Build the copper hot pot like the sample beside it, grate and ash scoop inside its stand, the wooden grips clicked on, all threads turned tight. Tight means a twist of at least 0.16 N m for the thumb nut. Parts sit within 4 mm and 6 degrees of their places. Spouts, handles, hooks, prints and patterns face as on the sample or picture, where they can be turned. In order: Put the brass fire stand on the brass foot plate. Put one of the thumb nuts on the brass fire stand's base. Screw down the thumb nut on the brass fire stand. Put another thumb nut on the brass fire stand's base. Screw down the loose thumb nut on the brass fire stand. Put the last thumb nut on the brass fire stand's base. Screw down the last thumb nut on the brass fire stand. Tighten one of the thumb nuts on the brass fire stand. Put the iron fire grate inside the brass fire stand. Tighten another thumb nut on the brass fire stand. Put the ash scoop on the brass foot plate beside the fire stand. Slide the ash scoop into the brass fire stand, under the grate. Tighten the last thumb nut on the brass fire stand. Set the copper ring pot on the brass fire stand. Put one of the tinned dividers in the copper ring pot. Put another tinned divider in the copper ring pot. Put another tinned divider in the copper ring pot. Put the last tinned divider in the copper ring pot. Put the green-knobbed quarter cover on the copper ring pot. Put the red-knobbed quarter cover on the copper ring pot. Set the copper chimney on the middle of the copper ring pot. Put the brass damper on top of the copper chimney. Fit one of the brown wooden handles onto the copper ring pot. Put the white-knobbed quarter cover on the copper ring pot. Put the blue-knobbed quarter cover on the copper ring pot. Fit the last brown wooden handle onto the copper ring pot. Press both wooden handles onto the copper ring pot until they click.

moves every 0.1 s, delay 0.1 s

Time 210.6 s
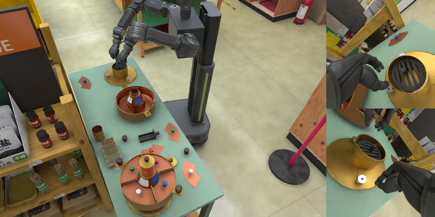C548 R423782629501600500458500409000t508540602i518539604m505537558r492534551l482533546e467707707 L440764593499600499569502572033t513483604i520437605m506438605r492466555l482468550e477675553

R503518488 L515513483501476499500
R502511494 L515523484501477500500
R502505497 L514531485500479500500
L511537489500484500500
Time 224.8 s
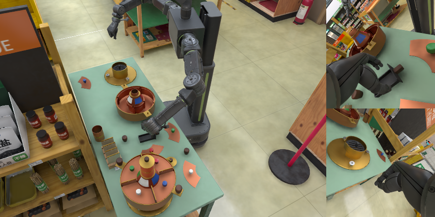C548 R419752660500600501444501417000t508539602i518538604m505537560r491534553l482533548e488700727 L491782464500600500533500405053t513493604i520428605m505428605r492466555l482467550e549708482

R500500502t501499500i500501500
Rm500500499r500500499
Rt502501500i501500500m500500498l500500499
Rm500500498r500500498
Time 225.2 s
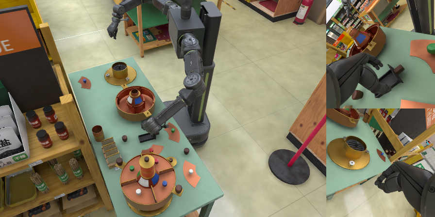C548 R419752661500600500444501417000t508539602i518538604m505537561r491534554l482533549e488700727 L491782464500600500533500405053t513493604i520428605m505428605r492466555l482467550e549708482

Rm500500498l501500498
Rr500501498 L501501501
Ri499500500m500500499 L501504501
Rm500500499 L501509501
L501514500
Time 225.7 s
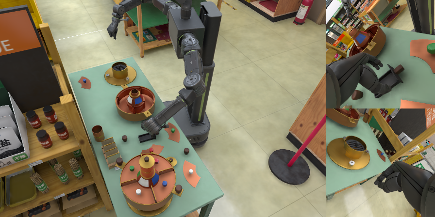C548 R419752661500600500444501417000t508540602i518538604m505537558r491535551l482533547e488700727 L491783464500600500533500405053t513493604i520428605m505428605r492466555l482467550e549709482

L502518500
L502518500
L502516500
L501512501
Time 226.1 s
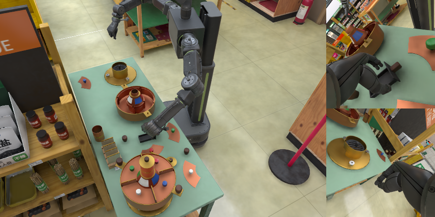C548 R419752661500600501444501417000t508540602i518538604m505537557r491535551l482533546e488700727 L491788464500600500533500405053t513493604i520428605m505428605r492466555l482467550e546710482

L501508501
L501504501
hold
hold
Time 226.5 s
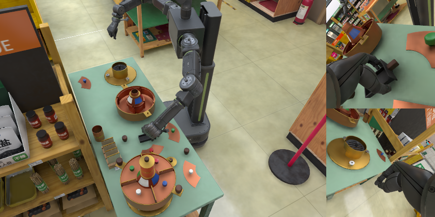C548 R419752661500600501444501417000t508540602i518538604m505537557r491535551l482533546e488700727 L491791464500600500533500405053t513493604i520428605m505428605r492466555l482467550e544711482

hold
Lt500494500i500505500m500505500
hold
Lt500494500i500505500m500505500
Lt500495500i500505500m500505500
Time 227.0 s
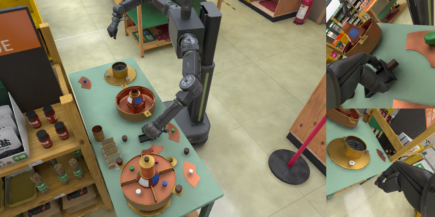C548 R419752661500600500444501417000t508540602i518538604m505537557r491535551l482533546e488700727 L491791464500600500533500405044t513488604i520433605m505432605r492466555l482467550e544711482

Li500505500m500505500
Lt500496500i500502500m500502500
Lt501485497i499506499m500506498r500500498l500500499
Lt502474494i499511498m500510497l501500498
Lt502473493i499512498m500511497r500500497
Lt502472492i499514497m500514496l501500498
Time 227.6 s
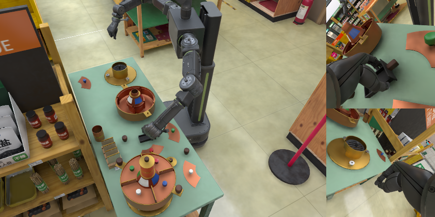C548 R419752661500600501444501417000t508540602i518538604m505537557r491535551l482533546e488700727 L491791464500600500533500405038t513486604i520435605m505435605r492466554l482467549e544711482

Li499515497r500500498l500500498
Lm499514496r500500498l500500498
Lr500500498l500500498
hold
L501498501t503473492r500500498l500499498
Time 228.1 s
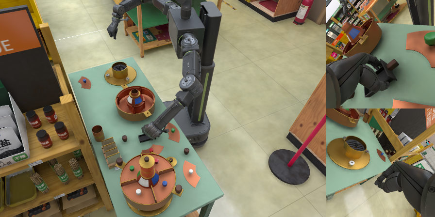C548 R419752661500600501444501417000t508540602i518538604m505537557r491535551l482533546e488700727 L491791464500600500533500405038t512485604i521435605m505435605r492466550l482467545e544711482

L501492501
L499483501
Ri501500500 L494468504r500499499l500499499
L487456507
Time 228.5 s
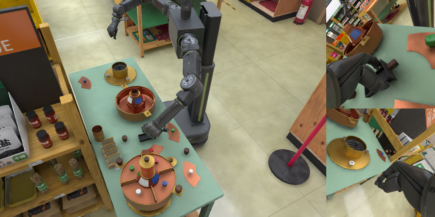C548 R419752660500600501444501417000t508540602i518538604m505537557r491535551l482533546e488700727 L491789464500600500533500405038t512485604i521435605m505435605r492466549l482466544e545710482

L475449514
L464448520
Ri499500500 L453453527r499499499
L447459532
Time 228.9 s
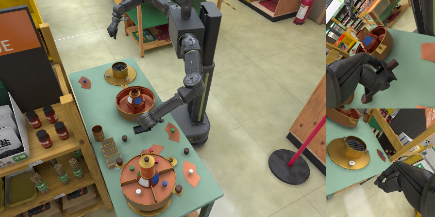C548 R419752661500600501444501417000t509540602i519538604m505537557r491535551l482533546e488700727 L483774468500600500533500405038t513485604i521435605m505435605r492465548l482465543e548708482

L444467536e467491501
L443472539e462491503
L443476542e459491507
L444480544e457492508
